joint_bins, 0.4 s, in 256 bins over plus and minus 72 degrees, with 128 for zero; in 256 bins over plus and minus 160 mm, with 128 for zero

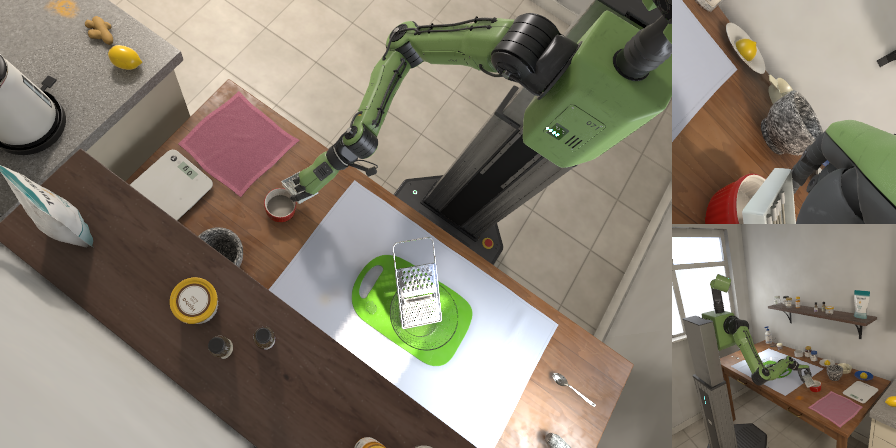R joints -20 45 111 -52 31, 423 -430 106, 12 -39 -91, 98 -9 17, 41, tips 15 8 125, 16 83 125, 7 45 63, -10 43 56. Torso joints 768. Camera 834 -176 1274, -31 -10 -94, -58 81 11

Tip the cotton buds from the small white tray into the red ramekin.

138 120 126 117 136 68 128 128 128 128 128 128 128 128 128 128 128 128 128
